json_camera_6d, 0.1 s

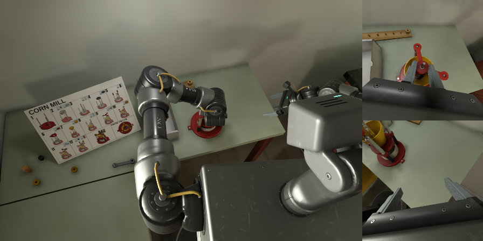R 434 -72 1197, -58 15 80, 44 -77 46, 108. L 138 -68 1128, 5 -26 96, 99 10 -3, 29. Base. Camera 1128, 2 -50 -87
{"right": {"position": [0.434, -0.072, 1.197], "rotation": [-0.692, -0.614, -0.380, 0.436, -0.775, 0.458], "gripper": 0.108}, "left": {"position": [0.138, -0.068, 1.128], "rotation": [0.088, -0.961, -0.264, 0.995, 0.099, -0.028], "gripper": 0.029}, "base": [0.000, 0.000, 0.000]}

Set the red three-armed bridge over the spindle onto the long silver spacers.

{"right": {"position": [0.434, -0.072, 1.197], "rotation": [-0.692, -0.614, -0.380, 0.436, -0.775, 0.458], "gripper": 0.108}, "left": {"position": [0.137, -0.060, 1.140], "rotation": [0.089, -0.960, -0.264, 0.995, 0.100, -0.028], "gripper": 0.020}, "base": [0.000, 0.000, 0.000]}
